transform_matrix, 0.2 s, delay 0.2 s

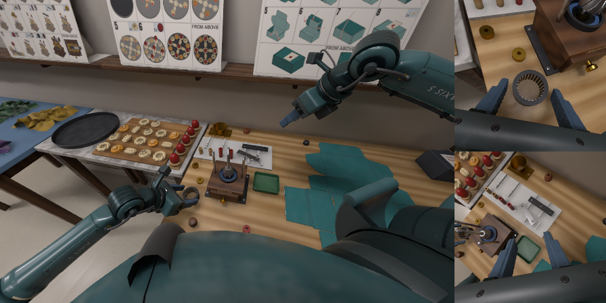R 399 -329 277, 48 15 -87, 29 -96 -1, 44. L 404 16 37, 30 -60 -74, -89 -45 0, 70. Base. Head -20 46. Camera 105 -27 530, 66 -24 -72, -34 -94 0
right matrix: 0.831 0.288 0.476 0.399 0.245 -0.958 0.151 -0.329 0.499 -0.009 -0.866 0.277; gripper: 0.044
left matrix: 0.334 -0.892 0.303 0.404 -0.658 -0.451 -0.602 0.016 0.674 0.002 -0.738 0.037; gripper: 0.070
base: 0.000 0.000 0.000
head: -0.343 0.798

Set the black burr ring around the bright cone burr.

left matrix: 0.334 -0.892 0.305 0.408 -0.657 -0.453 -0.602 0.010 0.675 0.001 -0.738 0.030
head: -0.342 0.798
